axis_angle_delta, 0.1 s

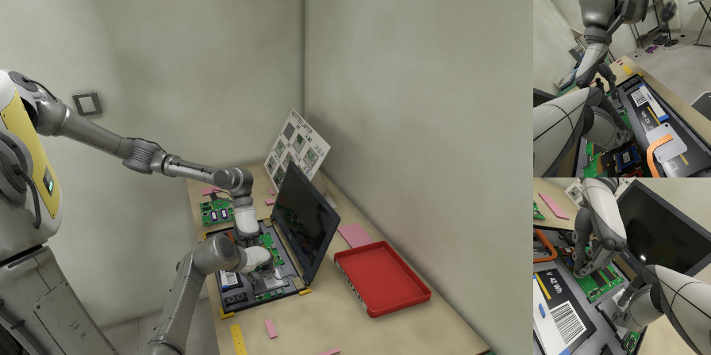R 518 -150 878, 10 2 -100, 98 17 10, 4, tips 16 36 134, 17 66 136, 7 47 80, -11 43 71. L 528 -38 877, -9 -3 -100, 19 98 -5, 0, tips 17 -43 134, 18 -59 135, 7 -47 71, -11 -45 63. Base. Camera 249 -740 1602, 40 76 -52, 86 -50 -6

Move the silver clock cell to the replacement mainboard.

right position: -0.2 0.0 -1.0; rotation: -0.33 -0.73 -0.60 0.2; gripper: 1.4; thumb: -0.2 -0.9 0.2; index: 0.0 0.0 0.0; middle: 0.0 0.0 0.0; ring: 0.0 0.0 0.0
left position: 0.1 -0.1 0.3; thumb: 0.1 -1.6 -0.6; index: 0.3 1.6 -0.7; middle: 0.0 -0.1 -0.1; ring: 0.0 -0.1 -0.1
base: 0.0 0.0 0.0
